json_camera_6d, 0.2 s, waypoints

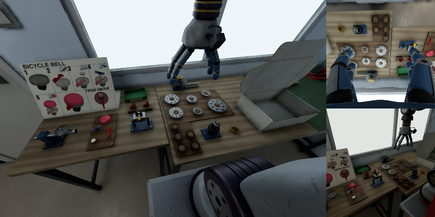R 98 -110 363, 0 68 73, -98 14 -13, 126, tips 18 -74 147, 18 74 147, -18 74 147, -18 -74 147. Base. Camera 504, 0 -68 -73
{"arm": {"position": [0.098, -0.110, 0.363], "rotation": [0.197, 0.720, -0.666, -0.980, 0.145, -0.134], "gripper": 0.126, "thumb": [0.018, -0.074, 0.147], "index": [0.018, 0.074, 0.147], "middle": [-0.018, 0.074, 0.147], "ring": [-0.018, -0.074, 0.147]}, "base": [0.000, 0.000, 0.000]}

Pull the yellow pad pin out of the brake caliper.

{"arm": {"position": [0.089, -0.104, 0.367], "rotation": [0.059, 0.733, -0.678, -0.998, 0.043, -0.040], "gripper": 0.121, "thumb": [0.018, -0.067, 0.147], "index": [0.018, 0.067, 0.147], "middle": [-0.018, 0.067, 0.147], "ring": [-0.018, -0.067, 0.147]}, "base": [0.000, 0.000, 0.000]}
